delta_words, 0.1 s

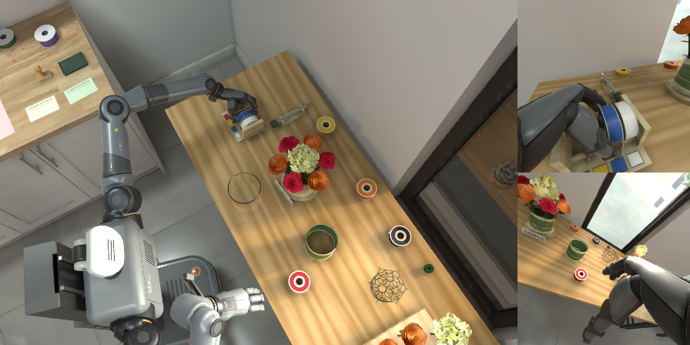R -116 1257 117, 0 100 1, 97 0 23, 96, tips 17 -13 122, 29 106 123, 6 107 125, -18 107 121. L -125 1493 851, 28 83 -49, -87 0 -49, 78, tips 16 0 124, 28 -94 125, 6 -95 125, -14 -43 56. Base. Camera 1558, -4 93 37, 100 4 0

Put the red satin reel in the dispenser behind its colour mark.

R right 0t500500500i500500500m500500500r500500500 L right 1 up 31 near 4 tipaway 0 open 18t500510499i501490500m500489500r500503507 B500500500
